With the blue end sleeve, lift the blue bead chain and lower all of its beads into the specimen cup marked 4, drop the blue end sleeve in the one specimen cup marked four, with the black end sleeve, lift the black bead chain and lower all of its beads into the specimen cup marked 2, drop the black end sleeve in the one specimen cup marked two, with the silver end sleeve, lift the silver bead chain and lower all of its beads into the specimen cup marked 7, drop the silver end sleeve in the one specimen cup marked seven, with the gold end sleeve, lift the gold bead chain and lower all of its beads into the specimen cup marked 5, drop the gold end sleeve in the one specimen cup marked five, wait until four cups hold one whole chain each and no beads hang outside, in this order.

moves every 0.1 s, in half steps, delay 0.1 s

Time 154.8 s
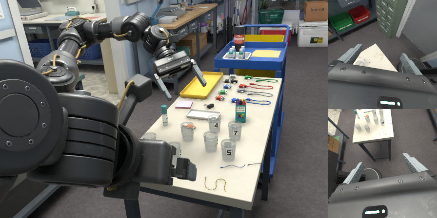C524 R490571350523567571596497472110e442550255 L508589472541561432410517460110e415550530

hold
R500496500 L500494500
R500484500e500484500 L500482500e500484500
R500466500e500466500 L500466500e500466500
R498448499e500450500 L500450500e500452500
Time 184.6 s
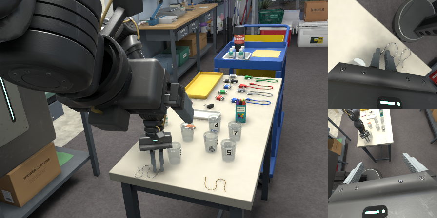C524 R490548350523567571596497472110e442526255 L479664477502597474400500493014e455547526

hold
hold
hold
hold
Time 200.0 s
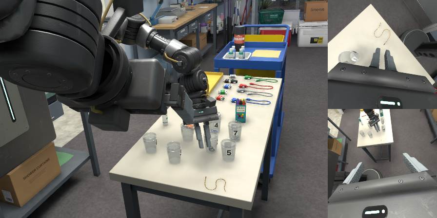C524 R490548350522567571596497472110e442526255 L520640473510589456402500478014e462546523

L494504491499504502500
L498500499
hold
hold
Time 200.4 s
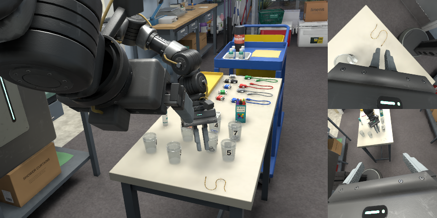C524 R490548350522567571596497472110e442526255 L518641471508589456402500481014e463546522

L500508496
L501520491
L501542479500502500500
L503560473500504500500
L504576467500506500500
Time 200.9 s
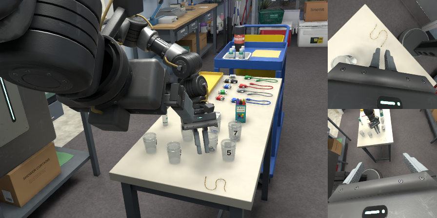C524 R490548350523567571596497472110e442526254 L519645469508589456402500481014e465548521

L504580467500506500500e536546473
L502568475e532538475
L502548485
L499530494
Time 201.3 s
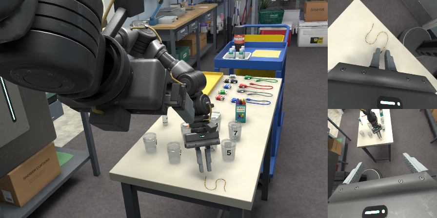C524 R490548350523567571596497472110e442526255 L519659464506589455401499485014e471557517

L499520497
hold
hold
hold
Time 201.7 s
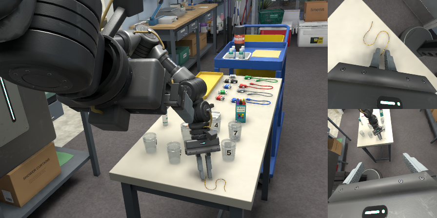C524 R490548350523567571596497472110e442526255 L519663463506589455401499485014e473559515

L500502500500500500486
hold
hold
hold
L497502501500500500500
